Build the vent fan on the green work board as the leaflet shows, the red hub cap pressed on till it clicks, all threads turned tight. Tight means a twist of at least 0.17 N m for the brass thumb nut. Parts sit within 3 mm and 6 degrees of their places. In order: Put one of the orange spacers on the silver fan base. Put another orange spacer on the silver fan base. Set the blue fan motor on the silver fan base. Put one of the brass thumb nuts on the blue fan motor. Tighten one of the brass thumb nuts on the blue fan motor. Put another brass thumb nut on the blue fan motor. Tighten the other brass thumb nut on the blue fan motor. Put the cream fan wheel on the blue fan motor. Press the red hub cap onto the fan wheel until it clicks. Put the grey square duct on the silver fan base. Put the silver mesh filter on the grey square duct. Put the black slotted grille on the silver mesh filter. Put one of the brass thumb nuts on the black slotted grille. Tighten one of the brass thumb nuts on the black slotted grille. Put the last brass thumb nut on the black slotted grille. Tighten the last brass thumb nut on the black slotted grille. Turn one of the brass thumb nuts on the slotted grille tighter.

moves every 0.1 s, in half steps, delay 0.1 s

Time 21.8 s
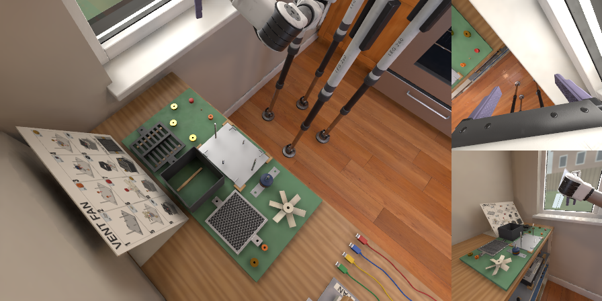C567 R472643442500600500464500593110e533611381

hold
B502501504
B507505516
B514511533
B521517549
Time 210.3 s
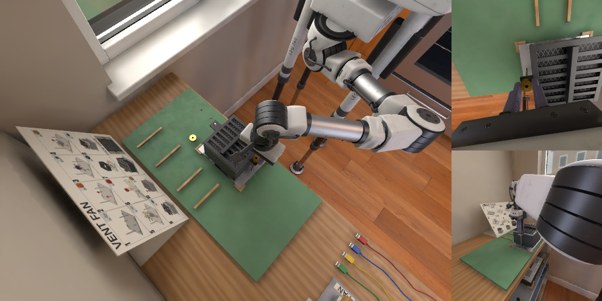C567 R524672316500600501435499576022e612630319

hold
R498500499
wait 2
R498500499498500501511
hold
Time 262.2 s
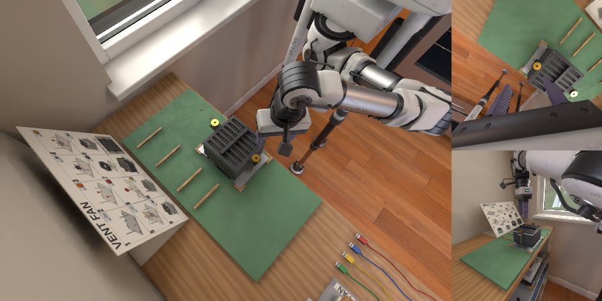C567 R534644319500600500401500490074e618616327

R527468507
R514486504
hold
R500500500
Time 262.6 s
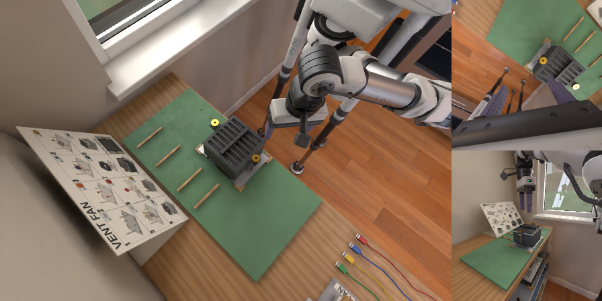C567 R538640320500600501401500490080e621615328

hold
hold
hold
hold
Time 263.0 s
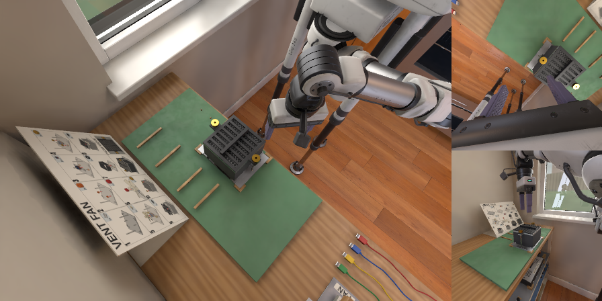C567 R538640320500600501401501490080e620615328

hold
hold
hold
hold
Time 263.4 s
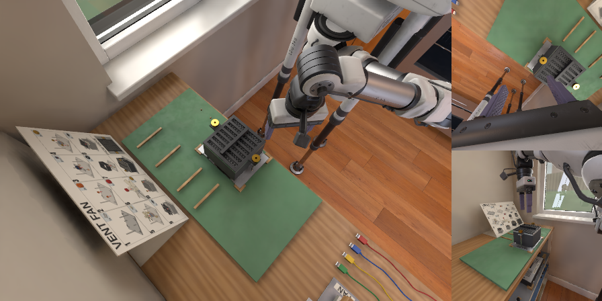C567 R538640320500600501401501490080e620615328

done
